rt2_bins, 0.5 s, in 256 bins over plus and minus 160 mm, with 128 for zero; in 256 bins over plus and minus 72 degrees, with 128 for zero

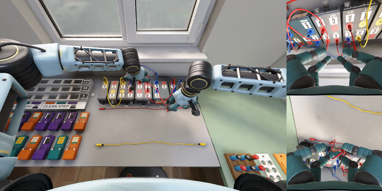R 402 -164 184, 11 3 -99, -25 97 0, 32, tips 19 -24 109, 19 24 109, -19 7 130, -19 -7 130. L 577 26 197, 47 -9 -88, 17 98 -1, 32, tips 19 24 109, 19 -24 109, -19 -16 131, -19 16 131. Base. Head 0 53. Camera 128 -1 637, 60 0 -80, 0 -100 0

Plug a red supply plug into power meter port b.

0 107 111 130 127 132 127 183 128 128 128 128 128 128 128 128 128 128 128 128 128 128 128 128 128 128 182 128 128 128 128 128 128 128 128 128 128 128 128 128 128 128 128 128
